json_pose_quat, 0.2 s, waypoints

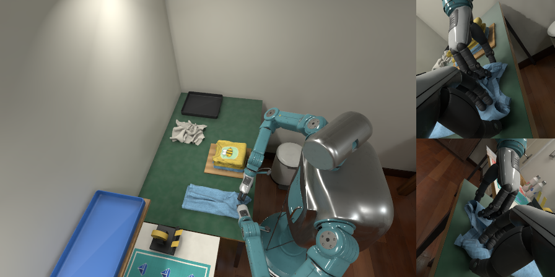R 359 -53 22, 5 11 -99, 38 92 12, 28, tips 15 26 124, 21 68 125, 4 68 125. L 360 58 19, 4 -11 -99, -37 92 -12, 27, tips 15 -26 124, 21 -68 125, 4 -68 125. Base. Camera 400 486 1195, 15 -60 -78, -98 -18 -5
{"right": {"position": [0.359, -0.053, 0.022], "rotation": [0.014, 0.193, 0.979, 0.059], "gripper": 0.028, "thumb": [0.015, 0.026, 0.124], "index": [0.021, 0.068, 0.125], "middle": [0.004, 0.068, 0.125]}, "left": {"position": [0.360, 0.058, 0.019], "rotation": [0.011, -0.187, 0.980, -0.059], "gripper": 0.027, "thumb": [0.015, -0.026, 0.124], "index": [0.021, -0.068, 0.125], "middle": [0.004, -0.068, 0.125]}, "base": [0.000, 0.000, 0.000]}

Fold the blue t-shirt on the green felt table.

{"right": {"position": [0.359, -0.053, 0.021]}, "left": {"position": [0.360, 0.058, 0.016], "gripper": 0.028}}
